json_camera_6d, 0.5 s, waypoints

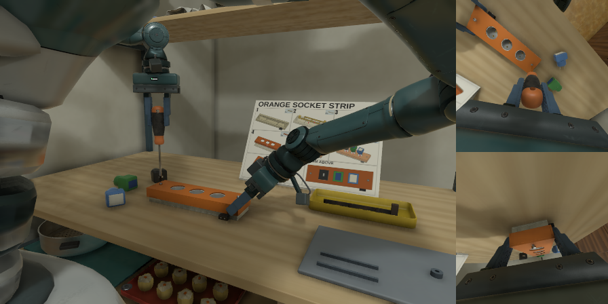R 29 121 657, -61 65 44, -44 17 -88, 78. L -183 -81 724, -1 98 18, -100 -1 0, 33. Base. Camera 281, 1 -98 -20
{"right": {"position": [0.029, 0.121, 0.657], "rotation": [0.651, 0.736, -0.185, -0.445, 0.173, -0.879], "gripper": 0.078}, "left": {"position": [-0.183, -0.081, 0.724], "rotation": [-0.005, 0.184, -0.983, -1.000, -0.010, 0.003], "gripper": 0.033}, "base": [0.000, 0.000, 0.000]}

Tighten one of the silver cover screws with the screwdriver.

{"right": {"position": [0.029, 0.122, 0.657], "rotation": [0.651, 0.736, -0.185, -0.445, 0.172, -0.879], "gripper": 0.068}, "left": {"position": [-0.183, -0.080, 0.723], "rotation": [0.898, 0.084, -0.432, -0.440, 0.183, -0.879], "gripper": 0.000}, "base": [0.000, 0.000, 0.000]}
